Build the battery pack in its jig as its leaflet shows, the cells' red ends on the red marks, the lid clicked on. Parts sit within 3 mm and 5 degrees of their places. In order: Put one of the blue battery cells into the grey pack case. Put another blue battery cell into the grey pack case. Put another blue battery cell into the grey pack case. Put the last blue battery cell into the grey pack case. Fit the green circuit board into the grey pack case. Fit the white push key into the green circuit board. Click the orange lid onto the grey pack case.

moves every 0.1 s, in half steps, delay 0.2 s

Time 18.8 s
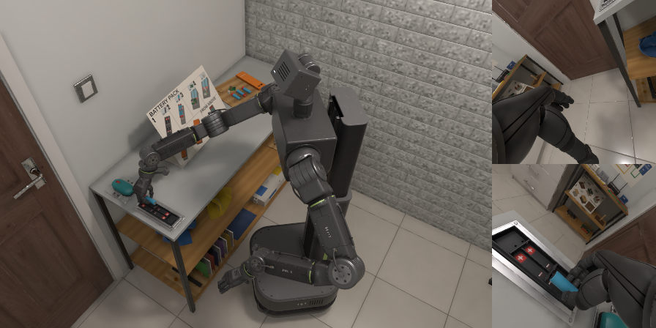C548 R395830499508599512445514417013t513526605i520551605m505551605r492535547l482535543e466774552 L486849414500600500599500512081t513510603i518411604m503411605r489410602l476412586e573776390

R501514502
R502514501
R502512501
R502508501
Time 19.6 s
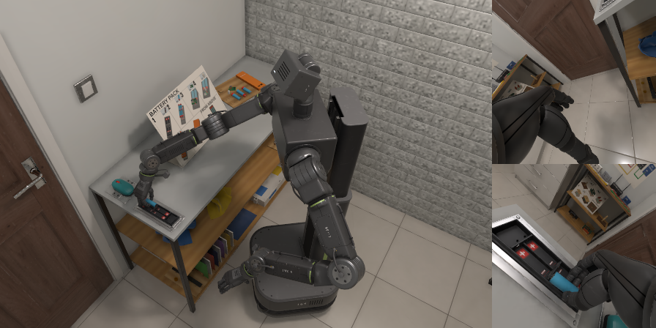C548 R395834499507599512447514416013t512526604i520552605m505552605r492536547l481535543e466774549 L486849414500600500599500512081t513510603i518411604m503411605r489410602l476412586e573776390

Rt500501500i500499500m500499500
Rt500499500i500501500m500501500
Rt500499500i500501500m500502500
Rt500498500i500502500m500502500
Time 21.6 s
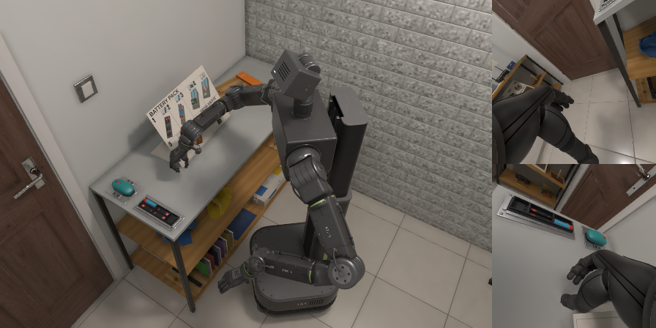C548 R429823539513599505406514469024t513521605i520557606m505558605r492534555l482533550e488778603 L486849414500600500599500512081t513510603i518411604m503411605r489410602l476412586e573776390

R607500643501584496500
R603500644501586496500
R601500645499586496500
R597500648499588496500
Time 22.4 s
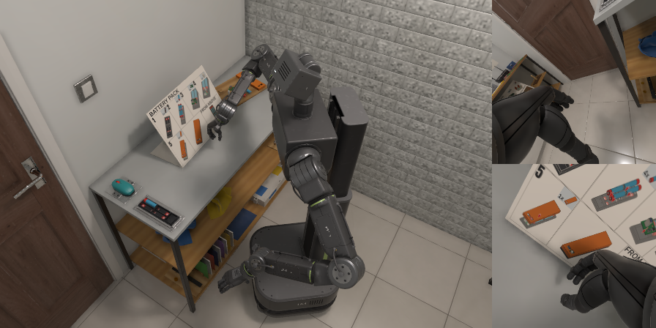C548 R464824586514598488423518561024t513521605i520557606m505558605r492534556l482533550e518747631 L486849414500600500599500512081t513510603i518411604m503411605r489410602l476412586e573776390

R580498659499588498500
R575498664499586498500
R571498665499584498500
R565498667499582498500
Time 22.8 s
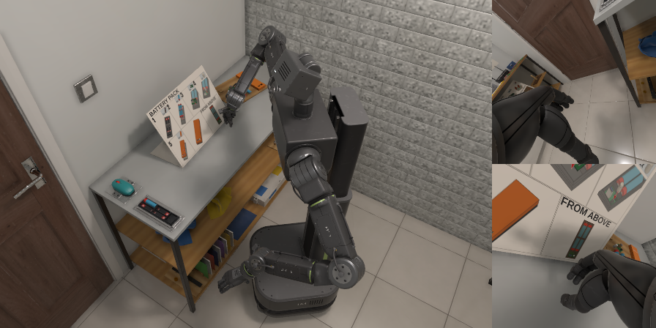C548 R478824612507598481463520591024t513521605i520557606m505558605r492534556l482533550e526725631 L486849414500600500599500512081t513510603i518411604m503411605r489410602l476412586e573776390

R559496668500580500500
R554498670500578500500
R547498670500576500500
R540498672500572500500
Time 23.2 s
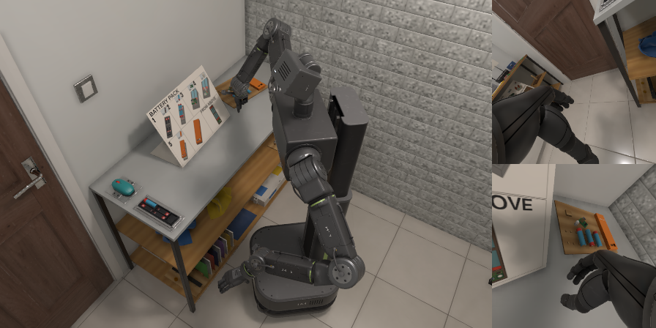C548 R489824640498598479510521597024t513521605i520557606m505558605r492534556l482533550e530715629 L486848414500600500599500512081t513510603i518411604m503411605r489410602l476412586e573776390

R531498672500566500500
R523500666501560502500
R518502654501552502500
R512510629502542501500
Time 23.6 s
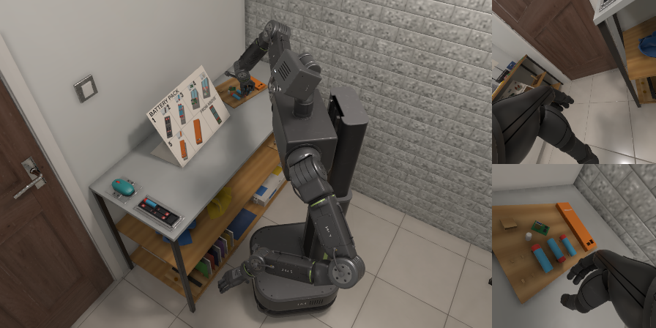C548 R495824669489597480548522585024t513521605i520557606m505558605r492534556l482533550e530717630 L486848414500600500599500512081t513510603i518411604m503411605r489410602l476412586e573776390

R507516604502532499500
R503524567502522499500
R502528537502514499500
R502522514
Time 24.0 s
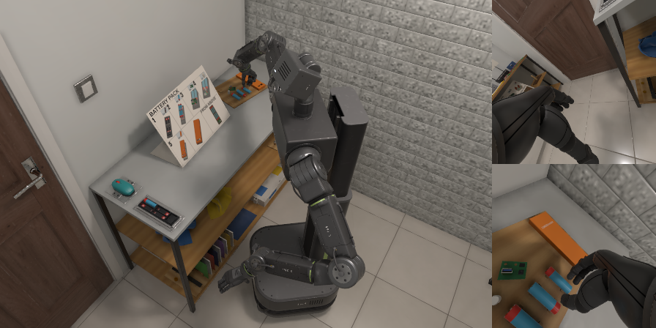C548 R497826691485597483567523570024t513521605i520557606m505558605r492534556l482533550e526731632 L486848414500600500599500512081t513510603i518411604m503411605r489410602l476412586e573776390

hold
hold
hold
hold
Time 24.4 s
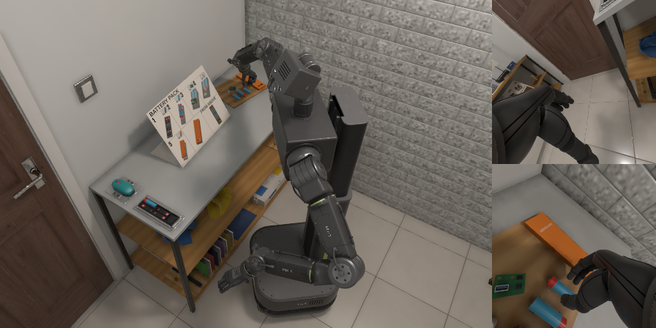C548 R497829694484597484570522568024t513521605i520557606m505558605r492534556l482533550e524739632 L486848414500600500599500512081t513510603i518411604m503411605r489410602l476412586e573776390

hold
R499500498
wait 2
R501498498
hold
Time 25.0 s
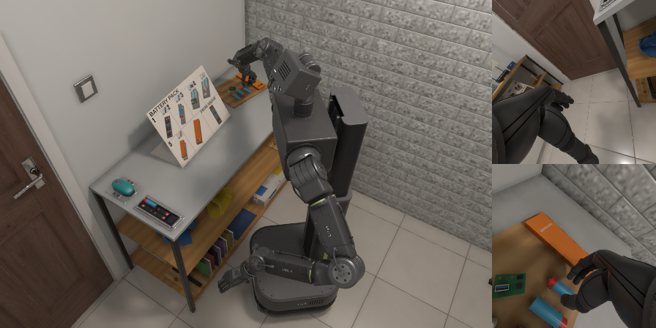C548 R497829694484598485570522568024t513521605i520557606m505558605r492534556l482533550e524739632 L486848414500600500599500512081t513510603i518411604m503411605r489410602l476412586e573776390

R501498498
hold
R501500498
R501514498
R503530495
R503538497
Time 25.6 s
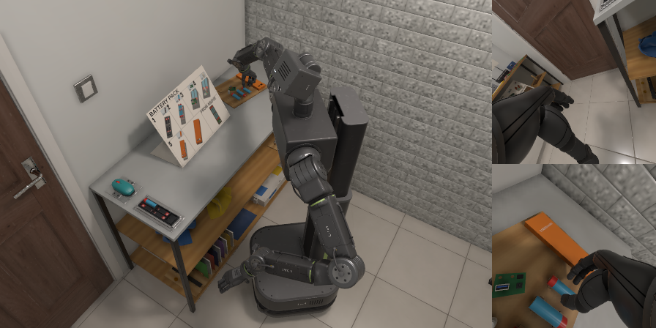C548 R497829694484598485570522568024t513521605i520557606m505558605r492534556l482533550e524739632 L486848414500600500599500512081t513510603i518411604m503411605r489410602l476412586e573776390

R503534497
R501520498
R501508498
hold
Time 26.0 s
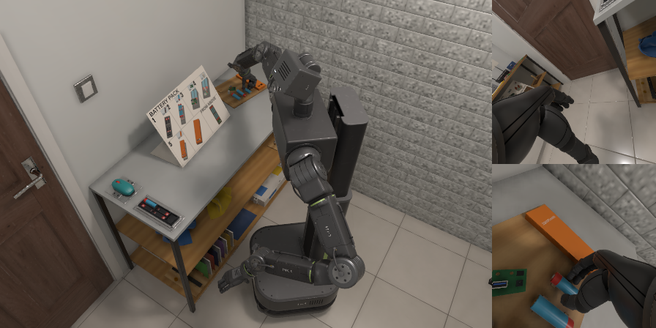C548 R497835693484597484570522568024t513521605i520557606m505558605r492534556l482533550e522743632 L486848414500600500599500512081t513510603i518411604m503411605r489410602l476412586e573776390

hold
Rt500505500i500494500m500495500
hold
Rt500505500i500494500m500495500
Rt500505500i500499500m500495500
